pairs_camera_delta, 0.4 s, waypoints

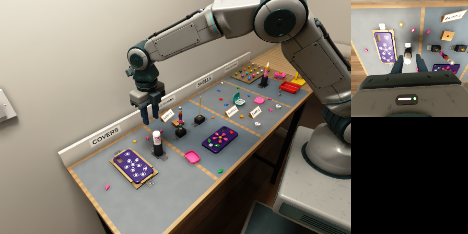R -85 3 765, 3 79 61, 67 -47 58, 34. Base. Camera 611, -4 -79 -61

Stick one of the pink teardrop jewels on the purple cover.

position x=-29 y=+34 z=+91 rotation rx=+0.8 ry=+18.0 rz=+13.5 grip=-11 | base forward=+0 left=+0 turn_left=+0.0
